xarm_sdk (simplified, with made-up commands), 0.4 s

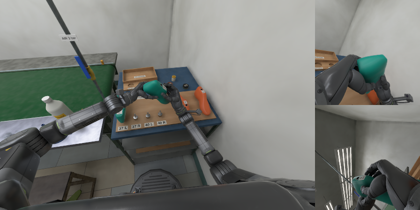R 475 -74 1092, -3 81 59, 92 -20 33, 32, tips 15 21 124, 21 68 125, 4 70 124, -12 70 121, -27 81 110. L 484 -35 1071, -5 -95 -30, -95 14 -29, 44, tips 16 -16 125, 21 -75 125, 4 -74 125, -13 -73 121, -28 -70 109. Base. Head -5 50. Camera 71 -6 1455, 64 -5 -77, -8 -100 0
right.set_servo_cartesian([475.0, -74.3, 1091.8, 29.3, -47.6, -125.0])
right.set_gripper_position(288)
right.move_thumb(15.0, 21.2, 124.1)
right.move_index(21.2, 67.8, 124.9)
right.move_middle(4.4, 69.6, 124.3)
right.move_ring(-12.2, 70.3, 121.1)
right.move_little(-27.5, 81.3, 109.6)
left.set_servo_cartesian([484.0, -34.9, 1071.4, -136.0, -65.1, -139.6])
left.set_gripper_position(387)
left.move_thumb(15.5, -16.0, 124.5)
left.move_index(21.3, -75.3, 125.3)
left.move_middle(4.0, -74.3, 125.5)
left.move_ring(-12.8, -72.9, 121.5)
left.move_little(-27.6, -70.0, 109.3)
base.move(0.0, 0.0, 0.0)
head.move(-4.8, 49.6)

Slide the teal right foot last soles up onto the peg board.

right.set_servo_cartesian([473.8, -78.7, 1094.7, 29.3, -47.6, -125.1])
right.set_gripper_position(419)
right.move_thumb(15.0, 13.1, 124.1)
right.move_index(21.3, 78.5, 124.9)
right.move_middle(4.4, 80.3, 124.3)
right.move_ring(-12.2, 79.9, 121.0)
right.move_little(-27.5, 88.2, 109.6)
left.set_servo_cartesian([484.4, -33.3, 1071.9, -135.7, -65.2, -139.9])
left.set_gripper_position(259)
left.move_thumb(17.4, -49.1, 115.4)
left.move_index(20.7, -56.8, 121.3)
left.move_middle(4.5, -62.8, 122.4)
left.move_ring(-11.8, -67.4, 120.1)
left.move_little(-27.6, -69.9, 109.3)
base.move(0.0, -0.1, 0.0)
